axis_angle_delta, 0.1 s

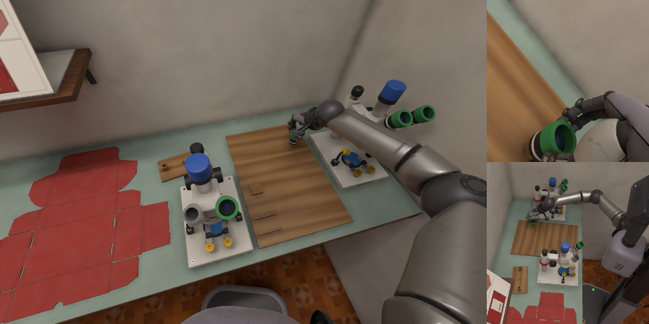R 633 -133 68, 3 1 -100, 94 35 3, 29, tips 12 18 104, 21 59 105, 4 58 104, -8 36 46. Base. Camera 118 5 586, 59 5 -81, 8 -100 0

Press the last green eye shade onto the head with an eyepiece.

position: -0.2 -0.2 -2.1; rotation: -0.28 0.96 -0.01 1.3; gripper: 1.3; thumb: 0.6 4.0 -1.9; index: -0.3 -2.2 -0.8; middle: 0.0 -1.9 -0.8; ring: 0.0 0.0 0.0
base: 0.0 0.0 0.0
